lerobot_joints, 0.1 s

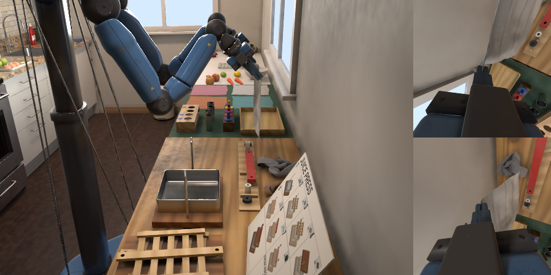R joints -16 20 122 -17 -102 106, 597 -134 379, 67 -10 -74, -72 13 -68, 3. L joints -11 24 115 -1 -97 -89, 638 108 380, 66 -12 -74, -73 12 -68, 2. Torso joints 799. Base. Camera 232 -1426 709, 12 91 -40, 99 -14 -3
{"right_j1.pos": -15.9, "right_j2.pos": 20.0, "right_j3.pos": 122.1, "right_j4.pos": -16.9, "right_j5.pos": -101.6, "right_j6.pos": 106.0, "right_grip.pos": 3, "left_j1.pos": -11.2, "left_j2.pos": 24.3, "left_j3.pos": 115.0, "left_j4.pos": -0.7, "left_j5.pos": -96.8, "left_j6.pos": -88.9, "left_grip.pos": 2, "t1.pos": 799.4, "forward.pos": 0.0, "left.pos": 0.0, "turn_left.pos": 0.0}

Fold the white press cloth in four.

{"right_j1.pos": -17.8, "right_j2.pos": 16.1, "right_j3.pos": 125.4, "right_j4.pos": -18.2, "right_j5.pos": -103.3, "right_j6.pos": 107.4, "right_grip.pos": 5, "left_j1.pos": -11.1, "left_j2.pos": 20.0, "left_j3.pos": 119.2, "left_j4.pos": -0.8, "left_j5.pos": -98.5, "left_j6.pos": -89.2, "left_grip.pos": 6, "t1.pos": 799.4, "forward.pos": 0.2, "left.pos": -0.1, "turn_left.pos": 0.0}
